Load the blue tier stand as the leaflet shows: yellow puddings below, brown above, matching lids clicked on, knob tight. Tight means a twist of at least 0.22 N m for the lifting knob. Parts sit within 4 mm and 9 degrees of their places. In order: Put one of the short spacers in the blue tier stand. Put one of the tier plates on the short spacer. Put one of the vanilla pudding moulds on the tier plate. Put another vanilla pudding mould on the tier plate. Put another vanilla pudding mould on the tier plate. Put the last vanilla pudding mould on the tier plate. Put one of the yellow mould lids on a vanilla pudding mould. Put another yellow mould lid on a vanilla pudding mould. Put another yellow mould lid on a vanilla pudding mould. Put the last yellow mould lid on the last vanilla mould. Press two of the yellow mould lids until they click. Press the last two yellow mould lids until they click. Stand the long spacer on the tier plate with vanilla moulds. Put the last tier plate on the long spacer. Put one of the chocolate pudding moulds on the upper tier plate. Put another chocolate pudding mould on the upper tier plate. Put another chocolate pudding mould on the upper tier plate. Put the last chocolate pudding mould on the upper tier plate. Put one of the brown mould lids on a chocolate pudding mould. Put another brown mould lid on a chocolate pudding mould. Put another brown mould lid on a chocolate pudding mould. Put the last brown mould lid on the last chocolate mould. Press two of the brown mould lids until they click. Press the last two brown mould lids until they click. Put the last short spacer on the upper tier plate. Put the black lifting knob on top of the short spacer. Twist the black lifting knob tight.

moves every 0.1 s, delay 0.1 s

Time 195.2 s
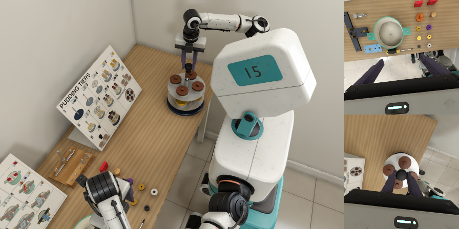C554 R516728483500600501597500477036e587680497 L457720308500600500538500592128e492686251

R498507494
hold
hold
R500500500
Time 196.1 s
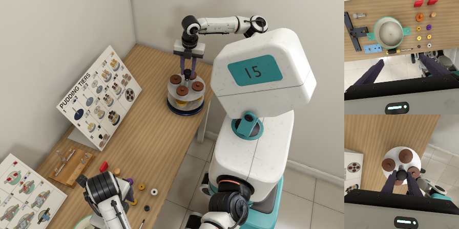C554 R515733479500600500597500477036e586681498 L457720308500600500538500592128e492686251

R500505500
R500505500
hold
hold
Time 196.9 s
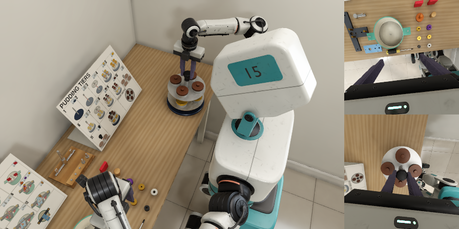C554 R515735479500600500579500438036e587680498 L457720308500600500538500592128e492686251

R500502500500553500500
R501502500500554500500e502497499
R501502500500554500500
R501502500500553500500
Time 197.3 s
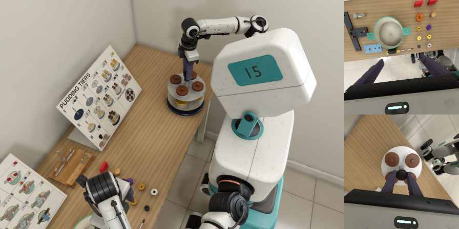C554 R515735479500600500509500400036e587679497 L457720308500600500538500592128e492686251

R501502500500553500500
R501502500500554500500e502494498
R501502500500554500500
R501502499500553499500
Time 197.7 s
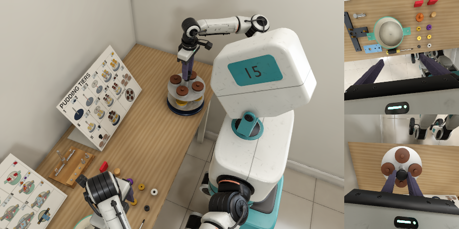C554 R515735479500600500434500425036e588678497 L457720308500600500538500592128e492686251

R501502499500553499500
R501502499500554500500
R501502499500554500500e501495498
R501502499499553500500
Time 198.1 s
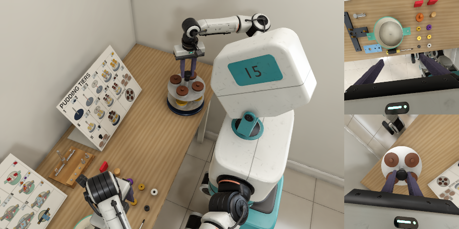C554 R515735479500600500400500497036e588677496 L457720308500600500538500592128e492686251

R501502499499553500500
R501502498500550500500
R501502498500531500500e500495498
hold
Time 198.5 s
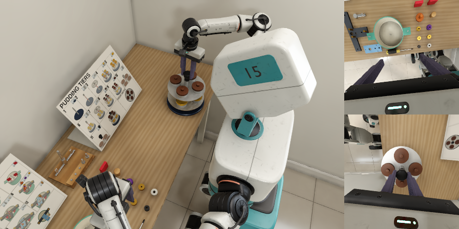C554 R515735479500600500424500566036e589675496 L457720308500600500538500592128e492686251

hold
hold
R500500500
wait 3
R500500500500500500512
R500501499
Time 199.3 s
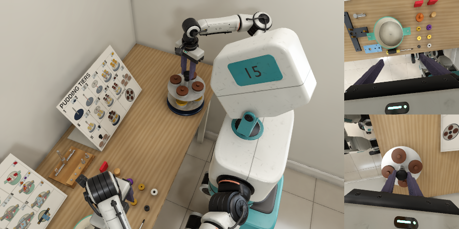C554 R515735479500600500427500568036e589675496 L457720308500600500538500592128e492686251

R500502499
hold
R500500500500492500500
R500500500500472500500
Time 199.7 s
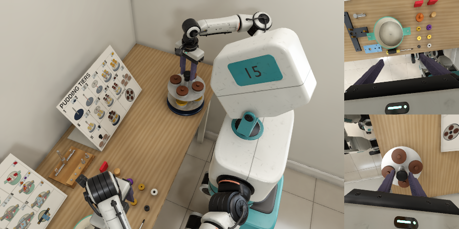C554 R516735479500600500423500564048e589675496 L457720308500600500538500592128e492686251

R500500500500455500500
R500500500500449500500
R500500500500448500500e499501500
R499500500500448500500
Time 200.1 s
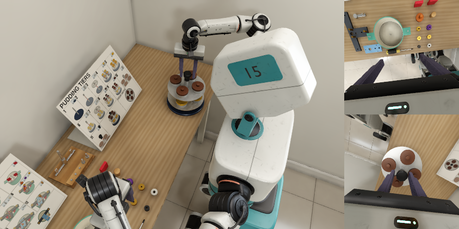C554 R516735479500600500400500496048e588677496 L457720308500600500538500592128e492686251

R499499500500448500500
R500500500500448500500
R500500500500448500500e500502501
R501500500500448500500
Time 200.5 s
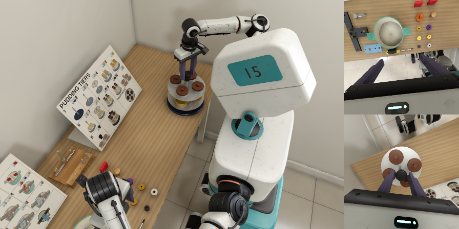C554 R515735479500600500433500426048e588678497 L457720308500600500538500592128e492686251

R500500500500448500500
R500501500500448500500
R500500500500448500500e500501500
R500500500500448500500
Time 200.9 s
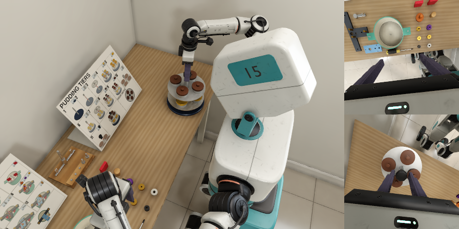C554 R515735479500600500507500400048e587680497 L457720308500600500538500592128e492686251

R500500500500448500500
R500500500500448500500
R500500500500448500500e500500500
R500500500500448500500
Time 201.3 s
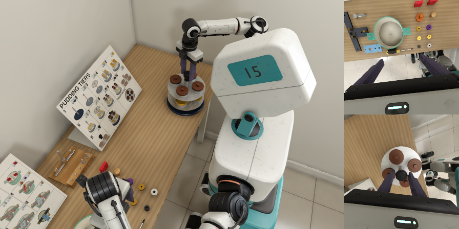C554 R515735479500600500577500436048e587681498 L457720308500600500538500592128e492686251

R500500500500448500500
R500500500500448499500
R500500500500448500500e499500500
R500500500500448500500
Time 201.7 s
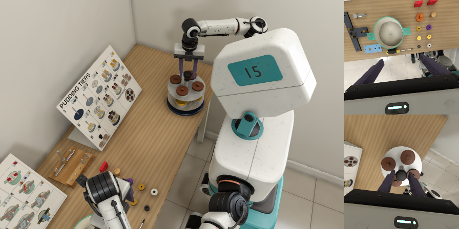C554 R515735479500600500599500510048e587682498 L457720308500600500538500592128e492686251

R500500500500457500500
R500501500500477500500
R500500500
hold
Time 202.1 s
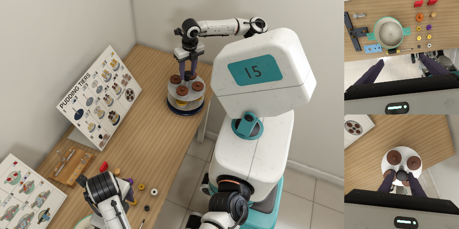C554 R515735479500600500587500549048e587683498 L457720308500600500538500592128e492686251

R500500500500500500460
R500500500500500500460
R500500500500501500460
hold
R500500500500500499460
hold
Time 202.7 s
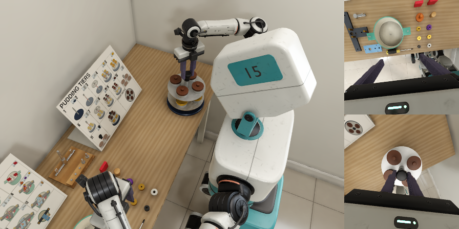C554 R515735479500600500588500548036e587683498 L457720308500600500538500592128e492686251

R500500500500508500500
R500500500500529500500
R500500500500546500500e501496499
R500500500500552500500
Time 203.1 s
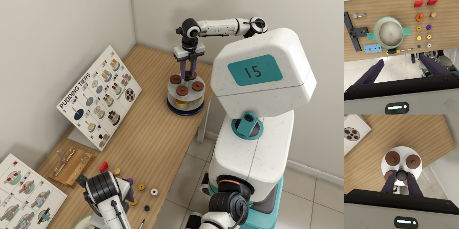C554 R515735479500600500598500521036e587682498 L457720308500600500538500592128e492686251

R500500500500552500500
R500500500500552500500
R501500500500553500500e501494498
R501500500500553500500
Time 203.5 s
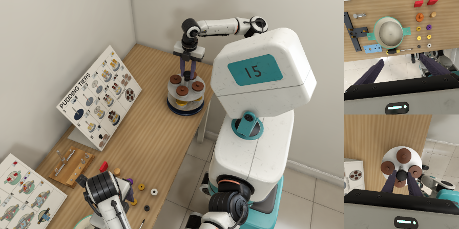C554 R515735479500600500583500444036e587681498 L457720308500600500538500592128e492686251

R501500500500552500500
R501500500500552500500
R501500500500553500500
R501500500500553500500e501495498
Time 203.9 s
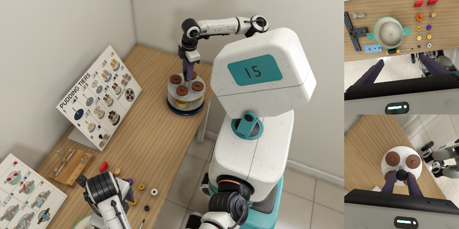C554 R515735479500600500517500401036e587680498 L457720308500600500538500592128e492686251

R501500499500552500500
R501500499500552500500
R501500499500553500500
R501500499500553500500e501495499
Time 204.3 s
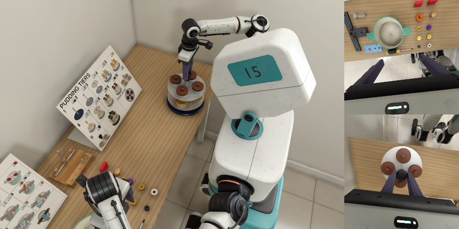C554 R515735479500600500440500420036e588679497 L457720308500600500538500592128e492686251

R501500499499552500500
R501500499499552500500
R501500499500553500500e501495498
R501500499500553500500
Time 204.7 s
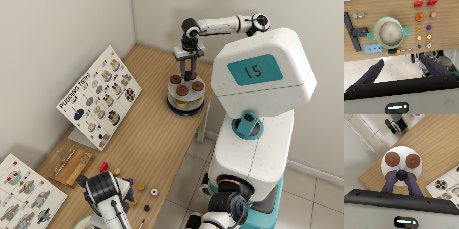C554 R515735479500600500401500488036e588677496 L457720308500600500538500592128e492686251

R500500499500552500500
R500500499500552500500
R500500499500544500500e502495498
R500500499500524500500
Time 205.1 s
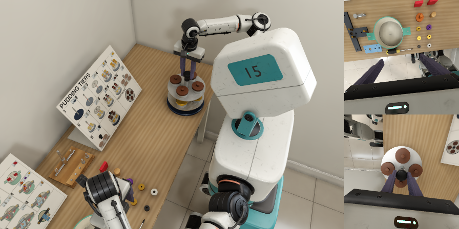C554 R515735479500600500421500562036e588675496 L457720308500600500538500592128e492686251

hold
hold
R500500499500500500512
hold
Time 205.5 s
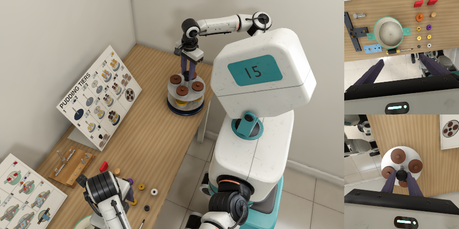C554 R515735479500600500430500572036e588675496 L457720308500600500538500592128e492686251

hold
hold
R500500500500498500500
R500500500500481500500
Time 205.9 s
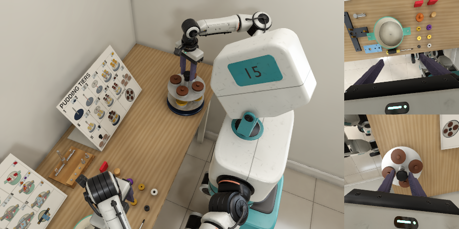C554 R515735479500600500430500572048e588675496 L457720308500600500538500592128e492686251

R500500500500460500500
R500500500499450500500
R500500500499448500500e501502501
R500500501500447500500
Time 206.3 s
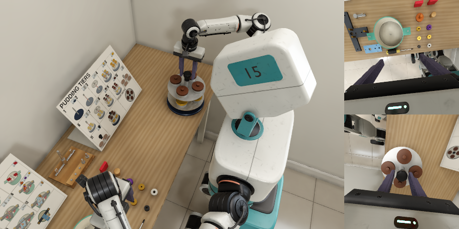C554 R515735479501600500402501520048e588677496 L457720308500600500538500592128e492686251

R500500500500447501500
R500501500500448500500
R500500500500448500500e499502501
R500500500500447500500
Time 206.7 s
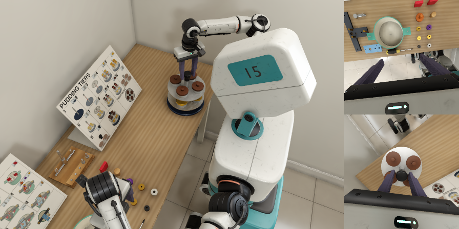C554 R515736479500600500418500443048e587678497 L457720308500600500538500592128e492686251

R500500500500447500500
R500500500500448500500e500501500
R500500500500448500500
R500499500500448500500
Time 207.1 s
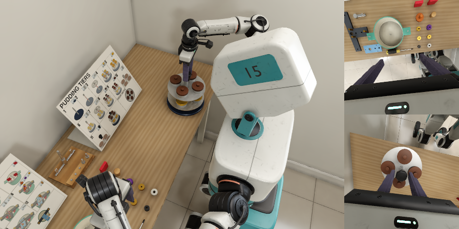C554 R515735479500600500485500401048e587679497 L457720308500600500538500592128e492686251

R500500500499448500500
R500501500499447500500e501503501
R500501500500447500500
R500499500500448500500
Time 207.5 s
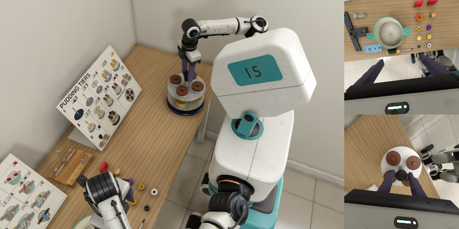C554 R515736479500600500561500421048e587681498 L457720308500600500538500592128e492686251

R500500500500448500500e500501500
R500500500500447500500
R500499500500447500500
R500500501500448500500
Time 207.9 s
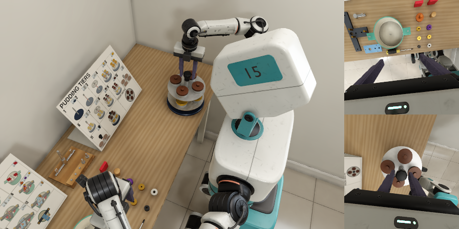C554 R516735479500600500600500490048e587682498 L457720308500600500538500592128e492686251

R500501500500449500500e498500500
R500500500500466500500
R500500500500487500500
hold
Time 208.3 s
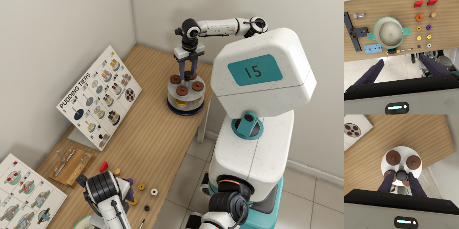C554 R515735479500600500588500548048e587683498 L457720308500600500538500592128e492686251

R500500500500500500460
R500500500500500500460
R500500500500500500460
R500500500500500500463
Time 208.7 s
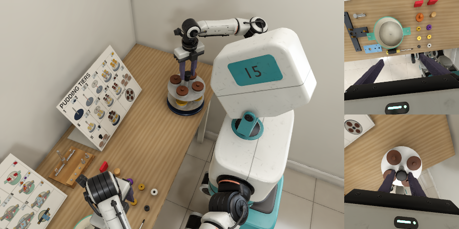C554 R515735479500600500587500549036e587683498 L457720308500600500538500592128e492686251

R500500500500502500500
R500500500500519500500
R500500500500539500500
R500500500500550500500
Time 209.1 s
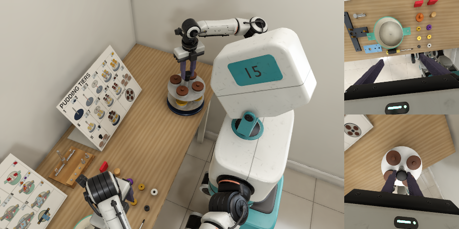C554 R515735479500600500595500530036e587683498 L457720308500600500538500592128e492686251

R500500500500552500500e501496499
R500500500500552500500
R501500500500553500500
R501500500500553500500e502497499
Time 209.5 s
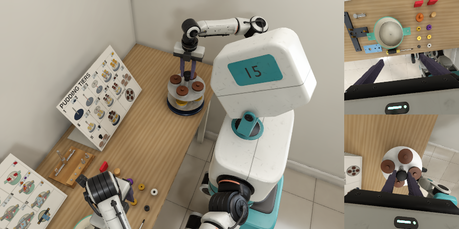C554 R515736479500600500588500453036e587682498 L457720308500600500538500592128e492686251

R501500500500552500500
R501500500500552500500
R501500500500553500500e501496499
R501500500500553500500
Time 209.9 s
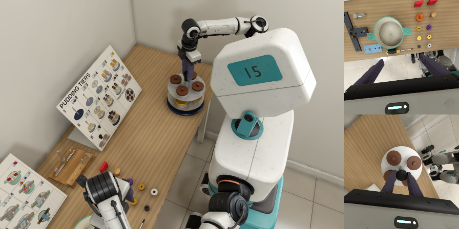C554 R515736479500600500527500404036e587680498 L457720308500600500538500592128e492686251

R501500499500552500500
R501500499500552500500e502497499
R501500499500553500500
R501500499500553500500
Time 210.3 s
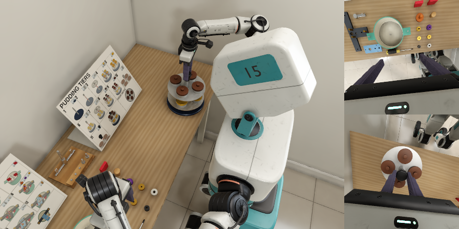C554 R515736479500600500449500414036e588679497 L457720308500600500538500592128e492686251

R501500499500552500500e501495498
R501500499500552500500
R501500499500553500500
R501500499500553500500
